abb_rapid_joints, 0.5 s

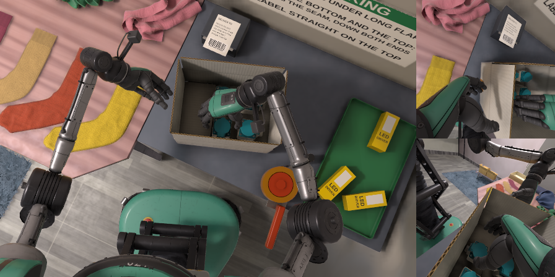R joints 43 33 -42 77 87 -92 -56, 434 -148 157, -31 -4 -95, 0 100 -4, 67, tips 15 6 125, 21 88 126, 4 88 125, -12 88 122, -27 87 110. L joints 41 8 -23 64 56 -96 59, 492 11 175, -57 -73 -38, -53 -3 85, 80, tips 15 1 125, 21 -94 125, 4 -94 125, -13 -95 122, -27 -96 107. Torso joints 386. Base. Camera 269 -131 1199, 12 2 -99, 8 -100 -1
T_ROB_R: MoveAbsJ [42.9,33.2,-42.1,77.2,87.0,-92.4,-55.8], vmax, fine, tool0;
T_ROB_R: g_MoveTo 67.0;
T_ROB_R: Set_thumb [15.5,5.6,124.6];
T_ROB_R: Set_index [20.9,87.6,125.6];
T_ROB_R: Set_middle [3.7,87.5,125.5];
T_ROB_R: Set_ring [-12.3,88.1,121.7];
T_ROB_R: Set_little [-26.9,87.4,109.7];
T_ROB_L: MoveAbsJ [41.0,7.6,-23.2,64.0,56.3,-95.7,59.0], vmax, fine, tool0;
T_ROB_L: g_MoveTo 79.8;
T_ROB_L: Set_thumb [15.0,0.6,124.6];
T_ROB_L: Set_index [21.1,-94.1,125.2];
T_ROB_L: Set_middle [3.9,-94.2,125.3];
T_ROB_L: Set_ring [-12.8,-94.6,121.9];
T_ROB_L: Set_little [-27.4,-95.6,106.8];
Set_torso [386.3];
Set_base [0.0,0.0,0.0];

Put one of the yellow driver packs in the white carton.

T_ROB_R: MoveAbsJ [45.5,40.7,-33.8,92.0,93.2,-98.0,-41.1], vmax, fine, tool0;
T_ROB_R: g_MoveTo 67.2;
T_ROB_R: Set_thumb [15.5,6.0,124.5];
T_ROB_R: Set_index [20.8,87.0,125.6];
T_ROB_R: Set_middle [3.8,87.1,125.5];
T_ROB_R: Set_ring [-12.3,88.3,121.7];
T_ROB_R: Set_little [-27.3,90.8,109.2];
T_ROB_L: MoveAbsJ [40.8,7.6,-23.3,64.4,56.2,-95.8,59.2], vmax, fine, tool0;
T_ROB_L: g_MoveTo 80.1;
T_ROB_L: Set_thumb [14.9,1.1,124.4];
T_ROB_L: Set_index [21.1,-94.2,125.1];
T_ROB_L: Set_middle [3.9,-94.8,125.6];
T_ROB_L: Set_ring [-12.8,-94.8,121.9];
T_ROB_L: Set_little [-27.4,-95.8,106.9];
Set_base [0.1,0.0,0.0];
